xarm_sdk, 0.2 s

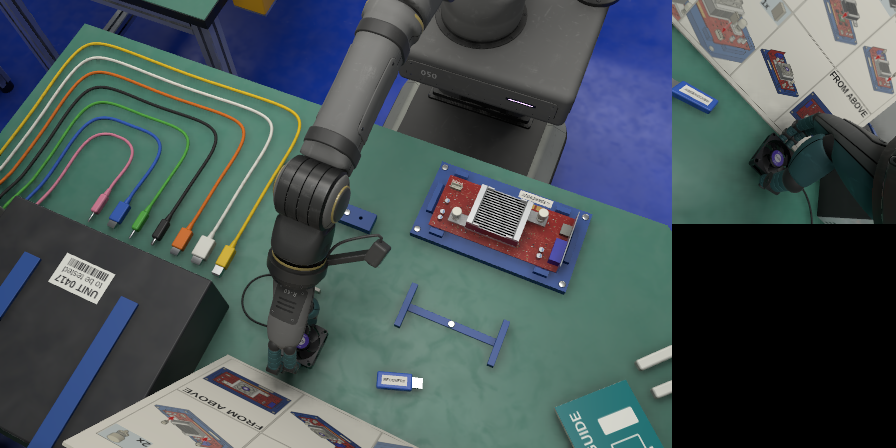R 693 -16 26, 0 0 -100, 100 -2 0, 45, tips 13 9 105, 20 67 105, 5 66 105. Base. Camera 845 165 801, -36 -24 -90, -41 91 -8
arm.set_servo_cartesian([693.1, -16.1, 26.4, -179.9, -0.2, 89.1])
arm.set_gripper_position(473)
arm.move_thumb(13.0, 9.1, 104.7)
arm.move_index(19.8, 66.6, 105.4)
arm.move_middle(5.5, 66.4, 105.3)
base.move(0.0, 0.0, 0.0)

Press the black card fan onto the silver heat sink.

arm.set_servo_cartesian([681.3, -8.5, 60.0, -180.0, -0.2, 89.1])
arm.set_gripper_position(315)
arm.move_thumb(13.9, 28.4, 102.3)
arm.move_index(19.0, 57.4, 104.1)
arm.move_middle(5.3, 56.2, 103.1)
